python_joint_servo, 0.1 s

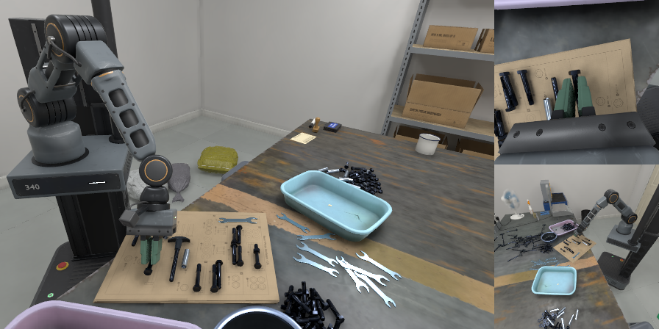R joints -41 44 100 119 -29 106, 510 292 59, 52 -11 -85, -21 -98 0, 9. Torso joints 464. Camera 998 359 540, -85 24 -46, 24 97 6
arm.servo_j([-0.724, 0.767, 1.745, 2.082, -0.510, 1.852])
arm.gripper.move(0.009)
torso.move(0.464)

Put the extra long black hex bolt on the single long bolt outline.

arm.servo_j([-0.721, 0.792, 1.751, 2.026, -0.482, 1.910])
arm.gripper.move(0.000)
